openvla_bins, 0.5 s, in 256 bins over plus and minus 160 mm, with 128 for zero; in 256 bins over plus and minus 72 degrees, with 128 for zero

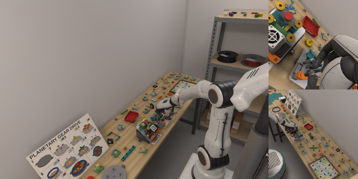R 233 214 1313, 20 75 63, -79 -26 56, 9, tips 24 45 155, 25 88 156, 9 63 100, -14 57 88, -31 57 81. Base. Camera 1004, -8 -84 -54

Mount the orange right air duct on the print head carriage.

127 125 126 128 128 128 16 128 128 128 128 128 128 127 128 131 128 128 130 129 128 130 128 128 128
